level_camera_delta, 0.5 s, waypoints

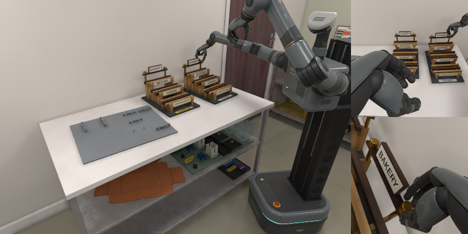R 200 509 1922, -3 100 1, -96 -3 27, 22, tips 17 29 123, 26 69 125, 6 64 125, -13 40 66. L 313 206 1161, 37 85 38, 82 -10 -57, 29, tips 17 -24 123, 26 -70 125, 6 -70 124, -15 -70 121. Base. Camera 728, -1 48 88, 100 3 0

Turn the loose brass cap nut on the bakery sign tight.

R499502498500605500478t503529488i499483495m500487494r500500495 L502499500500500500499t500500500i500501500r500500500 B500500500
